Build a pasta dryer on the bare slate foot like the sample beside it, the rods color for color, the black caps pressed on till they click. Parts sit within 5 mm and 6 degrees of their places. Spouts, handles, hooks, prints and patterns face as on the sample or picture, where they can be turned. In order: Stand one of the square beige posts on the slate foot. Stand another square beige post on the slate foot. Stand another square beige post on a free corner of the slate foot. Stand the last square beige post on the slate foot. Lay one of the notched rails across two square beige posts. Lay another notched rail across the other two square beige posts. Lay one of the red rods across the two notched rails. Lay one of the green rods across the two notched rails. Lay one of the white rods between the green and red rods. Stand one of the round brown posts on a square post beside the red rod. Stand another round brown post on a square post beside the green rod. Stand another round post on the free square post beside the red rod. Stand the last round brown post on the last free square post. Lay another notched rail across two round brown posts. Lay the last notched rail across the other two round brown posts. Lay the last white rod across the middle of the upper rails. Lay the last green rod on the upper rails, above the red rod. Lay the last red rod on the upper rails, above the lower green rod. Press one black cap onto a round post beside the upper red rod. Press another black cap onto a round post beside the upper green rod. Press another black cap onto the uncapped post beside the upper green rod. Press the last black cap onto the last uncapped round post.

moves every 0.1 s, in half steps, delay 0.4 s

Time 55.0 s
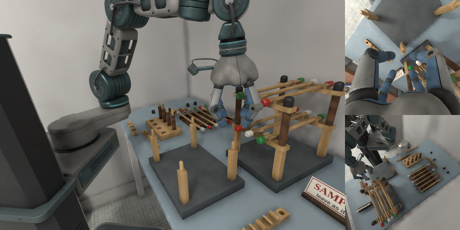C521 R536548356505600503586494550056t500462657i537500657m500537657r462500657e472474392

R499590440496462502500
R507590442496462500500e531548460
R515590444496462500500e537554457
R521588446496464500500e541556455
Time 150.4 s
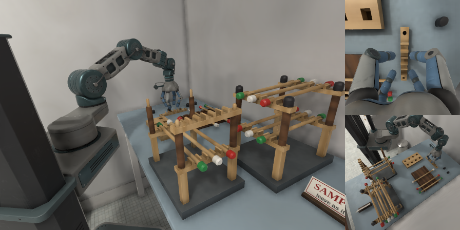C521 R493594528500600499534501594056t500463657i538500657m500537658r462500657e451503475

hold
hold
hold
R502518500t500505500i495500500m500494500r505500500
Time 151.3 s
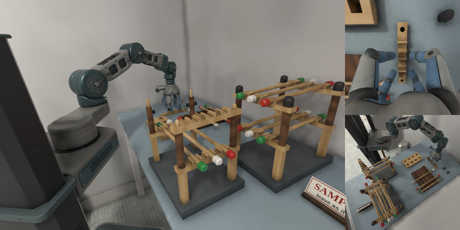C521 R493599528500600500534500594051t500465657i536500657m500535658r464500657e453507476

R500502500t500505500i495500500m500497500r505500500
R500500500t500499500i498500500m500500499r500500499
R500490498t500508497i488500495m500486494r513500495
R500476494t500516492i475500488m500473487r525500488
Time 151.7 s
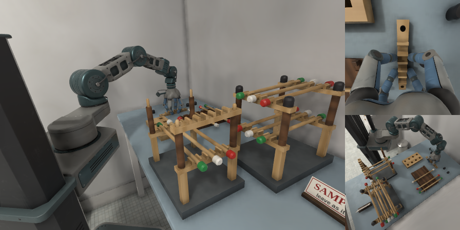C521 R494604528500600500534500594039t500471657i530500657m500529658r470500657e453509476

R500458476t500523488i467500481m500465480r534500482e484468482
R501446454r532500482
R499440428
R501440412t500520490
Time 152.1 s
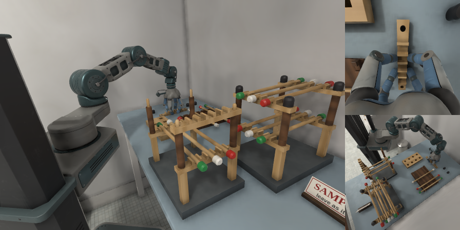C521 R494602528500600500534500594035t500473657i527500657m500526657r472500657e453507476

R501442404
R501442402
R501442400
R501444400
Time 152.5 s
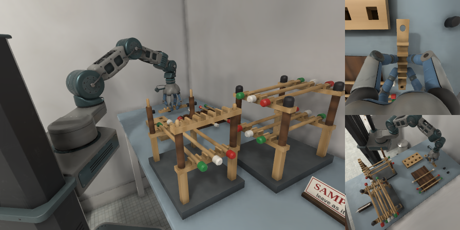C521 R494591516500600501534499594032t500474656i526500656m500525657r474500657e448494467

R501444402
R501444402
R503444402
R503442402
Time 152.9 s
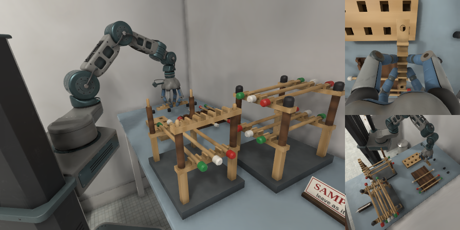C521 R494579495500600501534499594032t500474656i526500656m500525657r474500657e442480453

R501442402
R501444402
R503446400
R503446400
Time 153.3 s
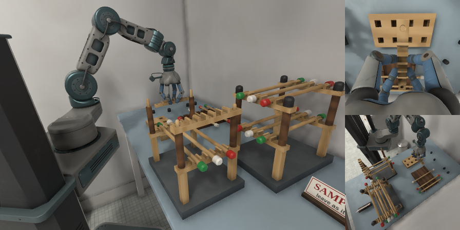C521 R495567474501600501534499594032t500474656i526500656m500525657r474500657e435471441

R503444400
R503446400
R504448398
R504450398
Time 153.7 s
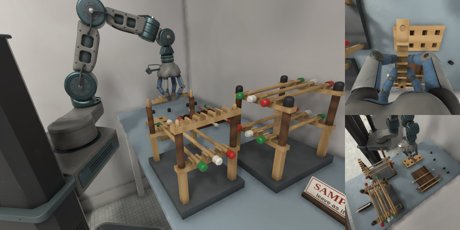C521 R495555452501600501534499594032t500474656i526500656m500525657r474500657e428465431

R504452398
R504456398
R503464406
R503472418
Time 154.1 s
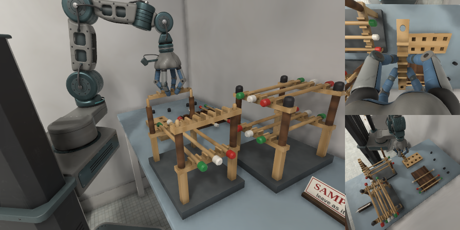C521 R495543431500600501534499594032t500474656i526500656m500525657r474500657e424463426

R503482436
R501492452
R500500472
R500502488
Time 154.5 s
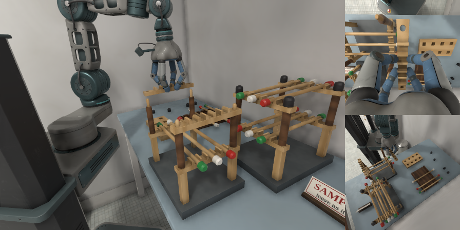C521 R495535410500600501534499594032t500474656i526500656m500525657r474500657e425462424

R500502496
hold
hold
hold
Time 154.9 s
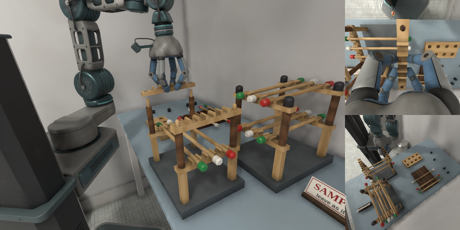C521 R495533401500600500534500594032t500474656i526500656m500525657r474500657e427462423

R502504500500498500500
R504510500
R502516500
R500520500
R500526500
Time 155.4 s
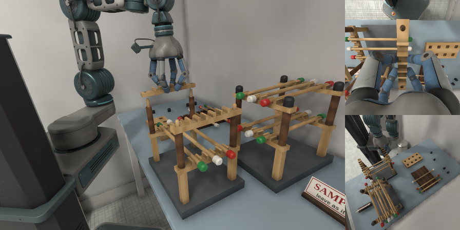C521 R495534401500600500534500594032t500474656i526500656m500525657r474500657e427462423

R500530500
R500530500
R498524500
R500512502
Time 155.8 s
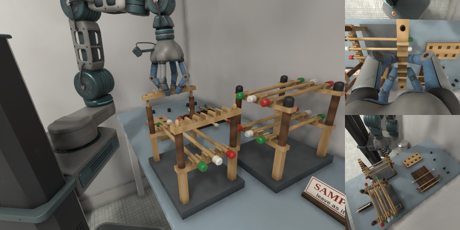C521 R496537401500600500533500594032t500474656i526500656m500525657r474500657e428463423

R500504502
hold
hold
Rt500510496i484500493m500483492r517500493
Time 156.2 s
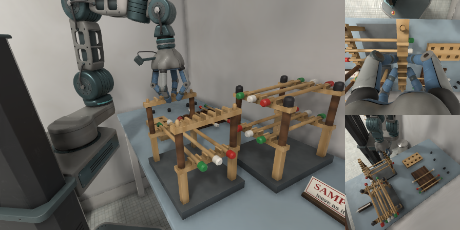C521 R496543401500600500533500594032t500474656i526500656m500525657r474500657e429463423

R500502500t500499500i500500501m500499500r501500500
Rt500498500i502500500m500502500r498500500
Rt500496500i504500500m500504500r496500500
Rt500494500i506500500m500508500r494500500
Rt500493501i507500500m500508500r493500500
Ri506500500
Rt500498501i503500500m500503500r498500500
R500494500
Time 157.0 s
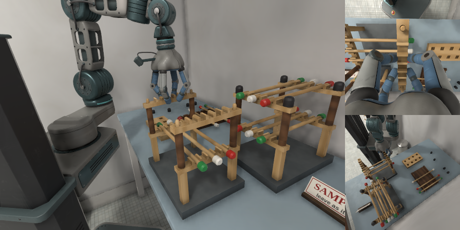C521 R496543401500600500533500594039t500471656i529500657m500529657r470500657e429463423

R500484500
R502468502m500499500
R502452502
R506450512500506500500
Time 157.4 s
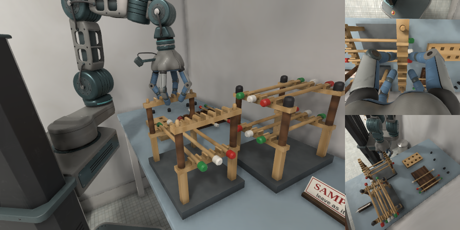C521 R496543401500600500533500594052t500465658i535500657m500536657r465500657e428463423

R512458530500516500500
R521476552500526500500
R531498572500536502500
R537518585502544502500
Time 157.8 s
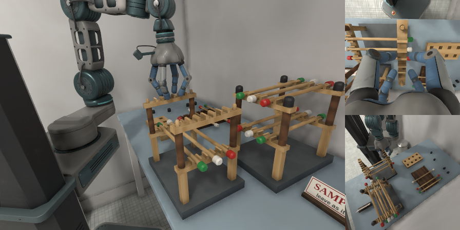C521 R496535401500600500534500594051t500465658i535500657m500535657r465500657e427462423

R541530589502546500500e530516512
R539538589500544498500
R537544589500544498500
R539548585502544498500
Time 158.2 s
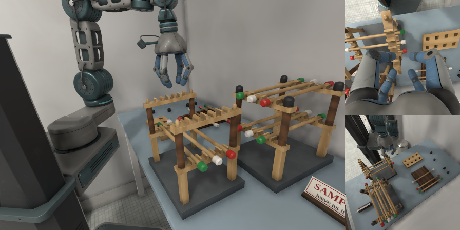C521 R501532414500600499554501584051t500465658i535500657m500535657r465500657e431463424

R539552583502544498500
R537552585502544498500
R537554585502542500500
R539556583502542500500
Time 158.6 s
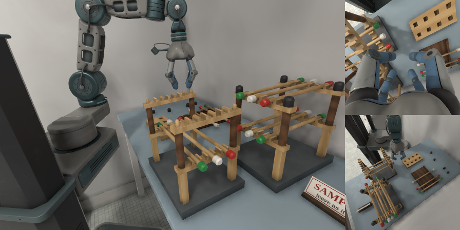C521 R510540433500600499579501561051t500465658i535500657m500535657r465500657e440467429

R537556581500542498500
R535558583500542498500
R535560581502542498500
R537562579502542498500
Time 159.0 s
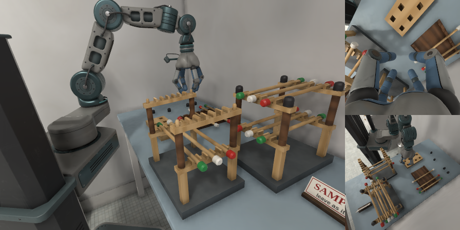C521 R518551451499600500594501533051t500465658i535500657m500535657r465500657e451474436

R537564579502540498500
R535568577502538498500
R533572571502536498500
R529574560502532498500
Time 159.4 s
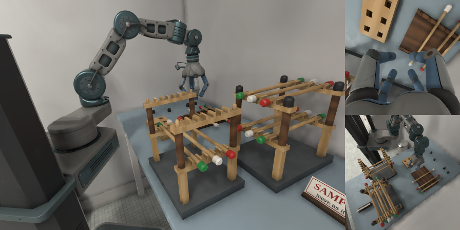C521 R525564469499600499600501501051t500465658i535500657m500535657r465500657e462483445

R523576546502524498500
R516570528502514498500
R510558512502508498500
R504540504
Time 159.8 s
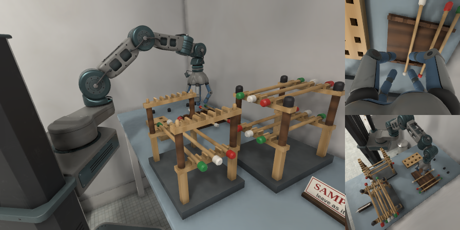C521 R532579485499600499596500473051t500465658i535500657m500535657r465500657e472497453

R502524500
R500512500
hold
hold
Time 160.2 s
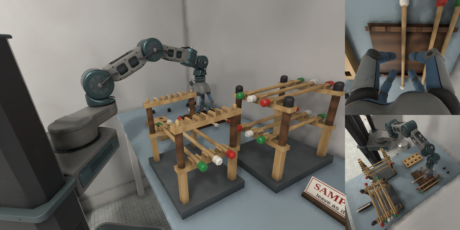C521 R535593491500600499593500463051t500465658i535500657m500535657r465500657e476505456

hold
R500508498t500506500i496500500m500495500r504500500
R502518498e502516502
R502526500t500506500i496500500r504500500
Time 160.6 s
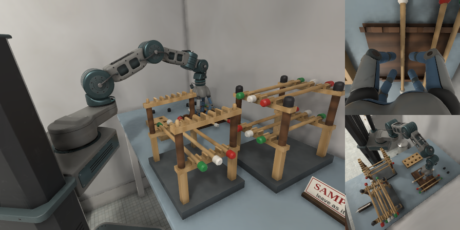C521 R535595491500600500593500463051t500465658i535500657m500535657r465500657e476505456

R500526502t500506500i496500500m500495500r504500500
R498518500t500506500i496500500m500495500r504500500
R500510500t500506499i496500500m500495500r504500500
Rt500506499i496500500m500495500r504500500
Rt500505500i496500500m500495500r504500500
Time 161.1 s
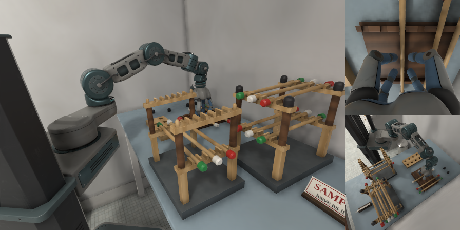C521 R535599491500600500593500463040t500471658i531500657m500530657r469500657e477509457

R500500500t500504500i496500500m500495500r504500500
Rt500504500i496500500m500495500r504500500
R500502500t500505500i496500500m500495500r504500500
Rt500499500i496500500m500500499r504500500
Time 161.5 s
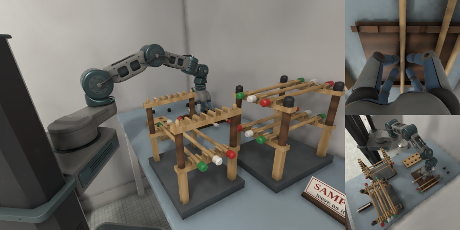C521 R535601491500600500593500463027t500479657i527500657m500524657r473500657e477509457

Rt500499500i496500501m500501500r504500501
R500498500i501500500r504500500
R500490500i501500500r505500500
R498478500t500504498i493500497m500494497r506500497
R498454498t500513494i480500491m500481491r518500491
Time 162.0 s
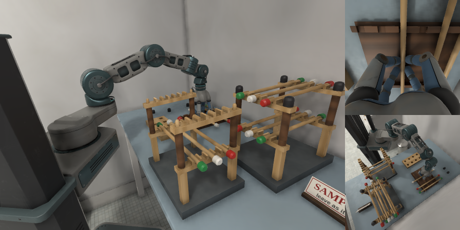C521 R535601491500600500593500464021t500481658i522500657m500521658r479500657e477509457

R500432498t500520489i469500482m500470482r528500482
R498414494t500521488i468500480m500468480r531500479
R498404488t500520488
R496398482
